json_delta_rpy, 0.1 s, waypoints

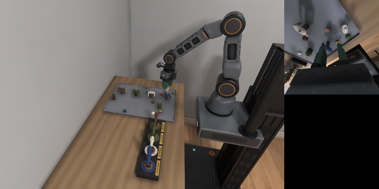R 383 -65 97, 0 1 -100, -57 -82 -1, 33. Base. Camera 361 884 683, 15 -80 -58, -98 -21 3

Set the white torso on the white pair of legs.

{"arm": {"position": {"x": 0.3, "y": -40.5, "z": -15.1}, "rotation": {"roll": -0.5, "pitch": -0.1, "yaw": 6.0}}, "base": {"forward": 0.1, "left": 0.0, "turn_left": 0.0}}
